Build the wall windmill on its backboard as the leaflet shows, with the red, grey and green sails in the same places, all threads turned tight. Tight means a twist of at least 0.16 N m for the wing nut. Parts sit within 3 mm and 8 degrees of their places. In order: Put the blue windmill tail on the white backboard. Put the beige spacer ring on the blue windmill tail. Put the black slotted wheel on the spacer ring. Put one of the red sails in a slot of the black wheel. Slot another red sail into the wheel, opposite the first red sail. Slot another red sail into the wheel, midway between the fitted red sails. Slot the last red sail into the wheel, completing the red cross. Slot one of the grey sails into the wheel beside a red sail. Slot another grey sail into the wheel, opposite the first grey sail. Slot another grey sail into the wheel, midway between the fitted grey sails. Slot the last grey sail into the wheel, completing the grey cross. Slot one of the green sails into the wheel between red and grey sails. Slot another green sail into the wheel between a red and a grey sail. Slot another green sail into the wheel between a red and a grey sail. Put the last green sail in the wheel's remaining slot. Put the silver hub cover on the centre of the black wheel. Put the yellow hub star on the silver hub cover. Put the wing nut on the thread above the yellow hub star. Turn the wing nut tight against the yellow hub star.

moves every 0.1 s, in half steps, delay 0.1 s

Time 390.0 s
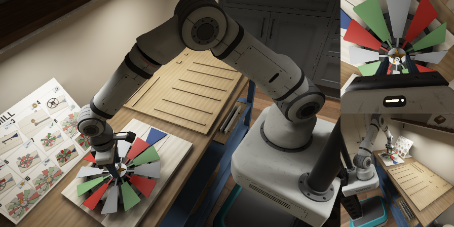C544 R436664361500600500535500406034e511551373

R500498500500488500466
R500500500501544498500
R501500498501584498500
R500500500498602499500
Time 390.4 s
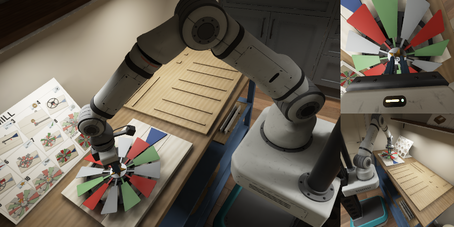C544 R436664361500600500522500403014e511551373

R500500500498606499500
R500500500500606500500
R501500498500606500500
R501500498498604499500
